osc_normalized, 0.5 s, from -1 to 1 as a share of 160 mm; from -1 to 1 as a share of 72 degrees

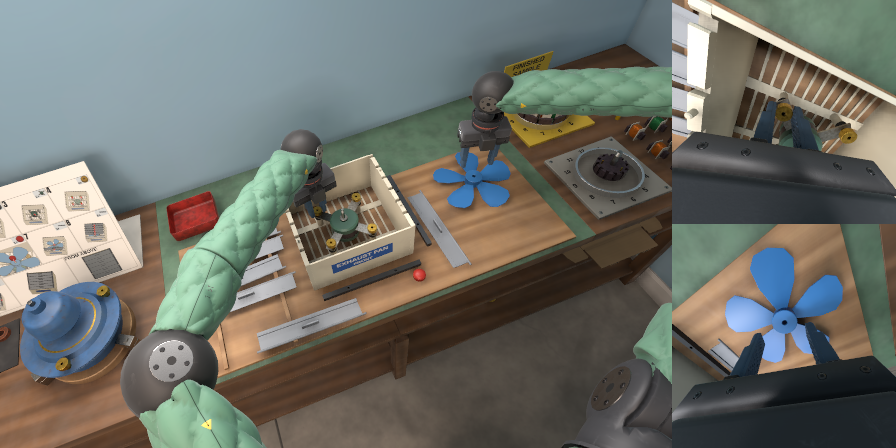R 561 -670 90, 0 0 -100, -73 -68 0, 58. L 803 -314 78, 0 -1 -100, -33 -95 0, 23. Base. Camera 289 65 879, 45 -38 -81, -75 -65 -11

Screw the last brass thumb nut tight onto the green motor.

[0.000, 0.000, 0.000, 0.000, 0.000, 0.000, -0.05, 0.002, 0.003, 0.005, -0.001, -0.008, -0.828, 1.00, 0.000, 0.000, 0.000]
